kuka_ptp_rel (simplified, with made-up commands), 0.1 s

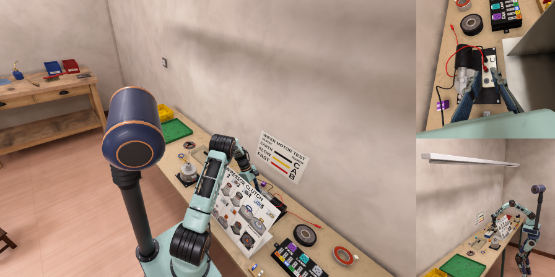R joints -33 54 -7 84 -34 60 129, 568 106 102, 12 -59 -80, -98 -19 0, 30. Torso joints 395. Base. Camera -146 -278 1048, 51 62 -59, 80 -60 5

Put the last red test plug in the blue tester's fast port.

PTP_REL {A1 -0.75, A2 -0.93, A3 0.22, A4 -0.85, A5 0.59, A6 1.96, A7 -0.46}
